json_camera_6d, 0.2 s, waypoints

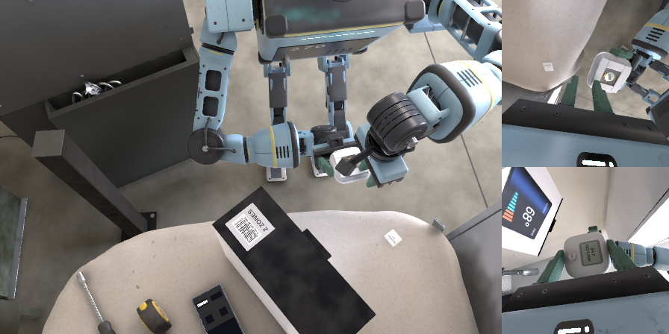R 214 0 888, 10 33 -94, 98 -21 3, 77. L 239 15 832, 5 41 91, -30 -86 41, 27. Camera 919, -4 -41 -91
{"right": {"position": [0.214, 0.000, 0.888], "rotation": [0.186, 0.919, 0.347, 0.978, -0.208, 0.028], "gripper": 0.077}, "left": {"position": [0.239, 0.015, 0.832], "rotation": [-0.952, 0.294, -0.081, -0.301, -0.863, 0.406], "gripper": 0.027}}

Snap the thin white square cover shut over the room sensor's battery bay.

{"right": {"position": [0.214, 0.000, 0.888], "rotation": [0.185, 0.919, 0.348, 0.978, -0.208, 0.029], "gripper": 0.067}, "left": {"position": [0.269, 0.052, 0.823], "rotation": [-0.919, 0.376, -0.121, -0.392, -0.831, 0.395], "gripper": 0.038}}
